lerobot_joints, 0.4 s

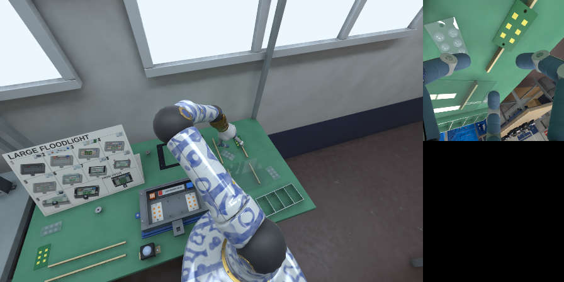R joints -30 60 -50 98 24 37 69, 544 -157 883, -1 -46 -89, 0 -89 46, 62, tips 0 -39 141, 34 19 141, -34 20 141. Torso joints 584. Base. Camera 14 129 1604, 61 -19 -77, -29 -96 0
{"j1.pos": -29.8, "j2.pos": 60.2, "j3.pos": -50.1, "j4.pos": 97.7, "j5.pos": 24.2, "j6.pos": 36.6, "j7.pos": 69.5, "grip.pos": 44, "thumb_x.pos": 0.0, "thumb_y.pos": -39.3, "thumb_z.pos": 140.9, "index_x.pos": 33.6, "index_y.pos": 19.3, "index_z.pos": 140.6, "middle_x.pos": -33.6, "middle_y.pos": 19.9, "middle_z.pos": 140.5, "t1.pos": 583.9, "forward.pos": 0.0, "left.pos": 0.0, "turn_left.pos": 0.0}

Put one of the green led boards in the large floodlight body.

{"j1.pos": -19.8, "j2.pos": 66.3, "j3.pos": -48.4, "j4.pos": 84.3, "j5.pos": 24.1, "j6.pos": 39.5, "j7.pos": 67.4, "grip.pos": 44, "thumb_x.pos": 0.0, "thumb_y.pos": -39.3, "thumb_z.pos": 140.8, "index_x.pos": 33.6, "index_y.pos": 19.2, "index_z.pos": 140.7, "middle_x.pos": -33.6, "middle_y.pos": 19.9, "middle_z.pos": 140.6, "t1.pos": 584.0, "forward.pos": 0.0, "left.pos": 0.1, "turn_left.pos": 0.0}
